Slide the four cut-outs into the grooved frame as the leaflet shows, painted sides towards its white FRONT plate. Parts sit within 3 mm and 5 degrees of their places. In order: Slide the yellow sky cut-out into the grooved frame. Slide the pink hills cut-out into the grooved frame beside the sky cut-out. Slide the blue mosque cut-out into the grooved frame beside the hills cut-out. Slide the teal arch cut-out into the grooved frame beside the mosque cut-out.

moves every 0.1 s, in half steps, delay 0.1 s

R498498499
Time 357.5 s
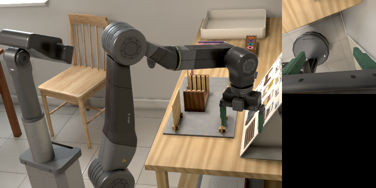C528 R555695540500600500587500450110e472604519

B500501498
B500505494
R497500501 B499511488
B499517482
B499522475
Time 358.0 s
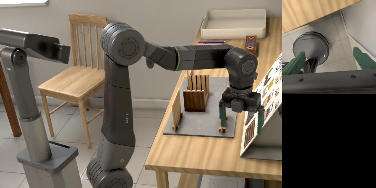C528 R555696539500600500586500449110e470604519

B500527469
B499532463
B499536458
B499541452
B500546447
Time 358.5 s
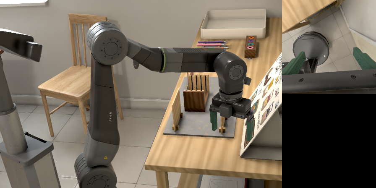C528 R544695531500600500578500438110e460604523

B500550442
B500554438
B500558434
B500561430
B500564426
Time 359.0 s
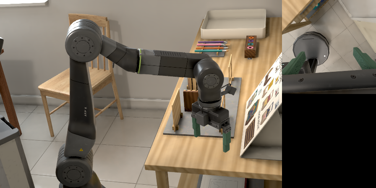C528 R526695523500600500562500421110e442604533

B501567423
B501569420
B501571418
B501573416
B502574415
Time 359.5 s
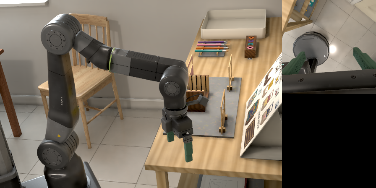C528 R500695517500600500536500407110e424604551

B502575414
B502575413
B501575413
B501575413
B501574414
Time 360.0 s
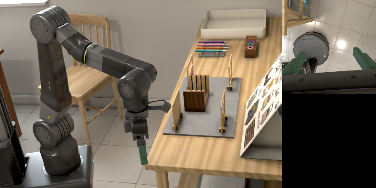C528 R472695520500600500505500400110e410604577

B502573416
B502571418
B501570420
B500567422
B500565426
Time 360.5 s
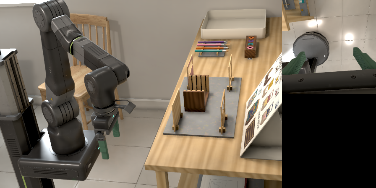C528 R447695532500600500474500403110e405604605

B501561429
B501558433
B500554437
B499551442
B499547446
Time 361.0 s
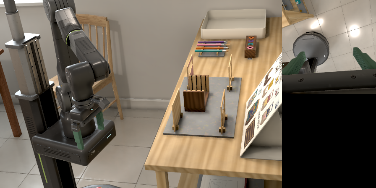C528 R430695546500600500451500413110e408604628

B500542451
B500537457
B499532463
B499527468
B499522474
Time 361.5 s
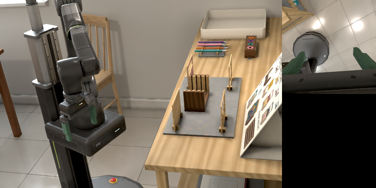C528 R421695558500600500437500422110e413604643

B499517481
B499512487
B500507493
hold
hold
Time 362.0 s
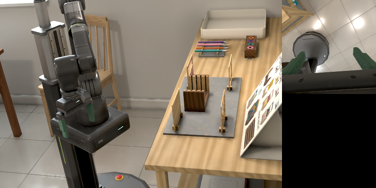C528 R419695562500600500433500426110e416604648

hold
hold
hold
R510500512500502500460
R524500526500504500460
R543502546500508500460
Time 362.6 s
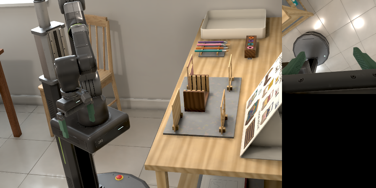C528 R419696562500600500433500426110e416603649

R558502562500512500500
R568504575500516500460
R573504578500520500460
R574506581500524500500
R576506582501526498500
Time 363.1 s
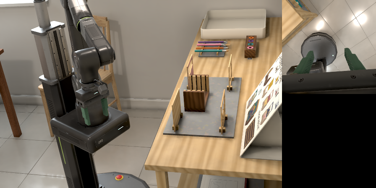C528 R435697579499600500424500435070e416601662

R576506582501530498500
R575506579501532498500
R575506579501532498500
R577508580501534498500
R577508580501534498500
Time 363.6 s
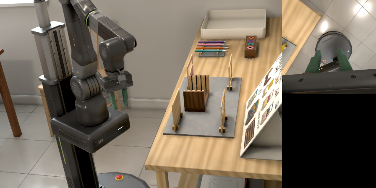C528 R455699600500600500409499458036e412600672

R575508579501534498500
R575508579501534498500
R577510580503534499500
R577510580503534499500
R578510578501532498500
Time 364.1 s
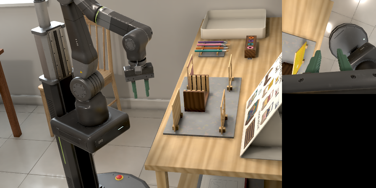C528 R475701622499600500401499489036e411600674

R576510577501530498500
R576512577503528499500
R576514577503524499500
R574516577501520498500
R567518568501516498500
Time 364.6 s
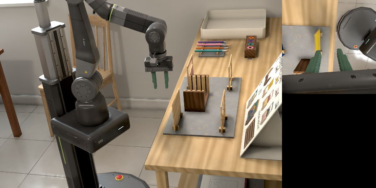C528 R495704642499600500401499515036e420601672

R554518556501512498500
R537516537501508498500
R522514521
R508508507502502501500
R501504503
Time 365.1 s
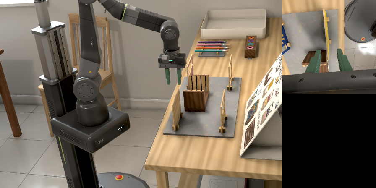C528 R507709655500600499403500525036e430602674

hold
R498498499501500498500
R498498499
hold
R500502500
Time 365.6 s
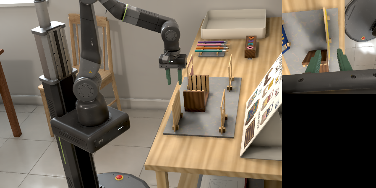C528 R507709656500600500403500525036e430602674

R500510500
R501520498
R501536496
R504550495
R501554496
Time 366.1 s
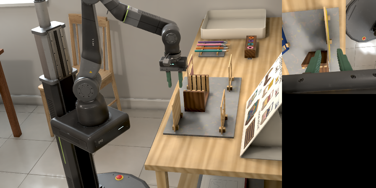C528 R508714656500600500403500525036e434603673

R501550498
R498536499
R498522499
R498510499
hold
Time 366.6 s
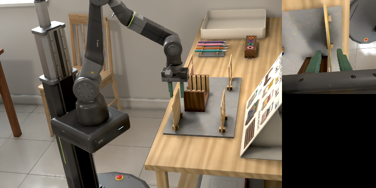C528 R508725655500600500403500525036e442605673

hold
R498498499500500500464
hold
hold
hold
hold
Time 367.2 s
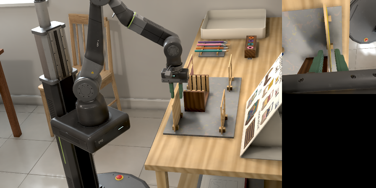C528 R508726655500600500403500525015e442605673

hold
R498498499
R498486499
R498468499
R498442499
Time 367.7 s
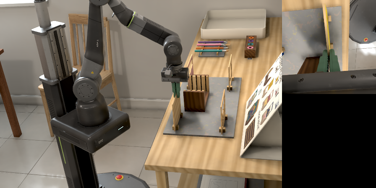C528 R508724655500600500403500525003e441605673

R498420499
R497404501
R502398505
R521410523
R541430545
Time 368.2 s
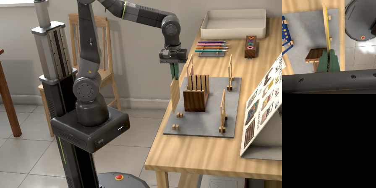C528 R509701656500600500403500525003e428602674

R557458566
R566478576
R571492580
R571496580
R568502576
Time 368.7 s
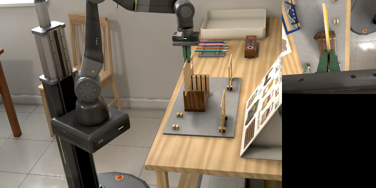C528 R525693675499600500403500525003e436604677

R566506574
R557510566
R546512554
R529512536
R518512521
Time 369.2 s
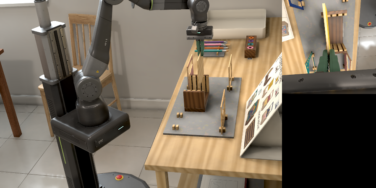C528 R541695692499600500403500525003e452609685

hold
hold
R498498499
hold
R498500499
R496502499
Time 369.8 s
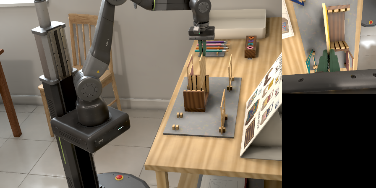C528 R543697694500600500403500525003e454611686

R496504499
R498508499
R498514499
R498516499
R496516499
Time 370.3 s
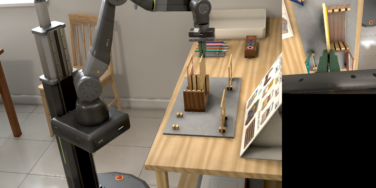C528 R543699694500600500403500525003e455611686

R496516499
R498518499
R498522499
R498528499
R498538499
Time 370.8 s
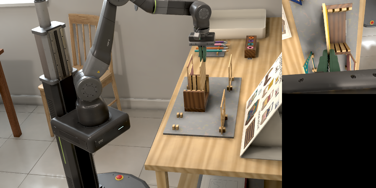C528 R542704694500600500403500525003e456612687

R498550499
R498554499
R498552499
R496540499
R498526499
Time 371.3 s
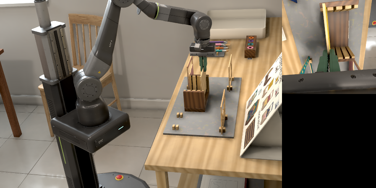C528 R543717694500600500403500525003e461614688

R498512499
hold
hold
R498498499
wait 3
R498498499500500500510
hold
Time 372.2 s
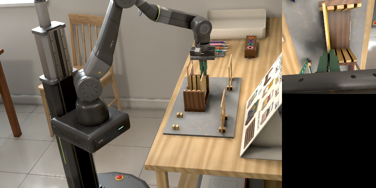C528 R543721694500600500403500525003e463615689

hold
hold
R498494499
R498482499
R496464505
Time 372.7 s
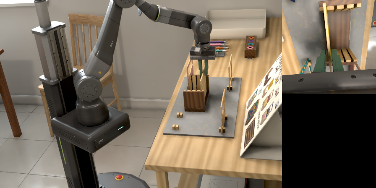C528 R543720694500600500403500525013e463615689

R491446524
R487444551
R481462580
R478484600500500500523
R475498608
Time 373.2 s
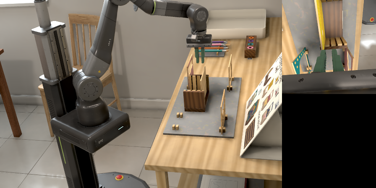C528 R540709707500600500403500525013e457613691

R475504608
R475508608
R477512602
R480514589
R483514568
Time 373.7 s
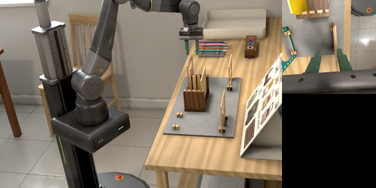C528 R534711736500600499403500525036e455614703

R488512545
R493510525
hold
hold
hold
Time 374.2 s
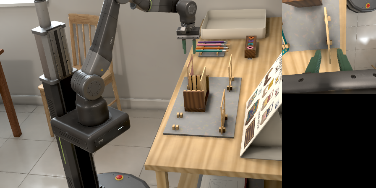C528 R532714745500600500403500525036e456616708

hold
hold
R499498497
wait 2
R499506497
R498514499
R498528499
R498538499
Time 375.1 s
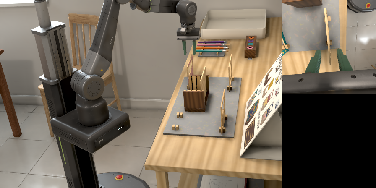C528 R532715744500600500403500525036e456617708

R501540498
R499536497
R499526497501500498500
R498516499501500498464
R498506499
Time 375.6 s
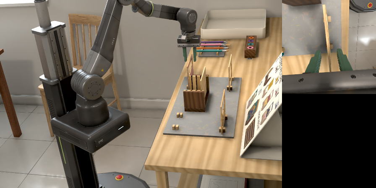C528 R532725744500600500403500525036e459619710

hold
hold
hold
hold
R498496499
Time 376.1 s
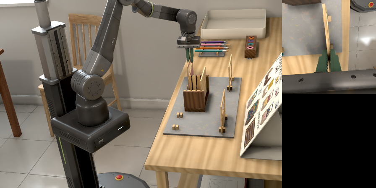C528 R532726744500600500403500525003e459619711

R498484499
R499466497
R500440496500490500500
R498422495500476500500
R494422487500454500500
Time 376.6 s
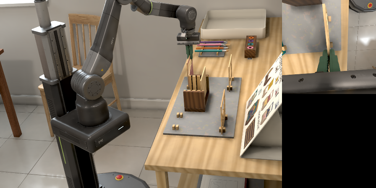C528 R532719744500600500403500523003e457617709

R491434479500434500500
R491448473500426500500
R493458467498424499500
R495468462497422501500
R496474460499422502500
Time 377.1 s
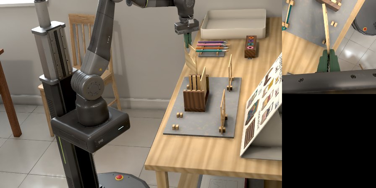C528 R530703739501600500406501466003e450612702

R496480458500424500500
R496480454500424500500
R498484452498422499500
R499488451498422499500
R502490449498422499500
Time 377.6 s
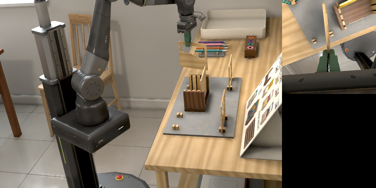C528 R529698729500600500445500416003e447609696

R502490448500424500500
R504492448500424500500
R505494446498422499500
R507496447498422499500
R509498446498422499500
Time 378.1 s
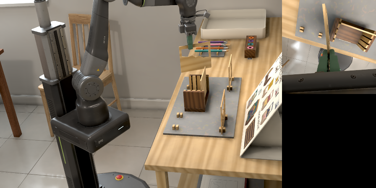C528 R531695714501600500521500402003e445608691

R510498444500424500500
R511498442500424500500
R512500440498422499500
R510502438498424499500
R505504436498436499500
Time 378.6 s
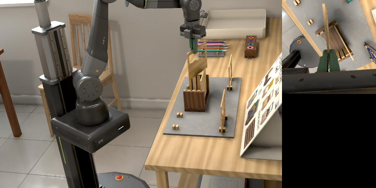C528 R534695699501600500580500440003e446607686

R500504438500450500500
R497504452500470500500
R495504466
R496500483
R496498494
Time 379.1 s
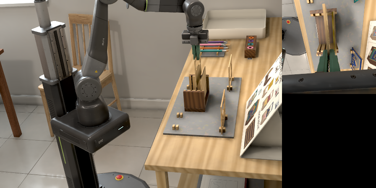C528 R535697685500600500597500474003e447607682

hold
hold
R498502499
R498504499
R498510499
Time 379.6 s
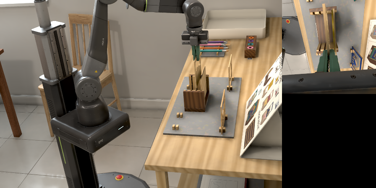C528 R534697685500600500597500474003e447607682

R496514499
R496516499
R498516499
R498518499
R498518499498500499500
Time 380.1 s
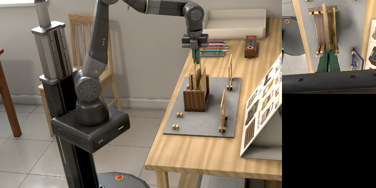C528 R534702685500600500597500474003e448608682

R498520499
R498526499
R498540499
R498550499
R496556499
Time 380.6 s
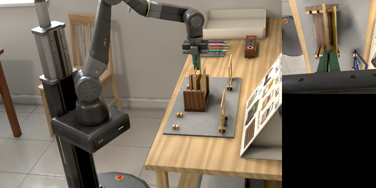C528 R534710685500600499597499474003e451609683

R496552499
R498540499
R498526499
R498512499
hold
